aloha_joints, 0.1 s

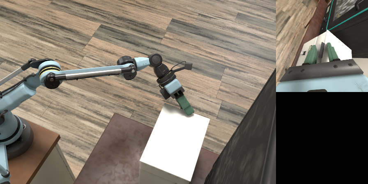R joints 3 62 101 -52 68 -169, 638 -189 996, 34 -75 -57, -21 -65 73, 36. Camera 268 -618 1863, 22 53 -82, 93 -35 2
[0.053, 1.085, 1.766, -0.903, 1.183, -2.952, 0.38]

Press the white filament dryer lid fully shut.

[0.051, 1.060, 1.787, -0.887, 1.174, -2.952, 0.81]
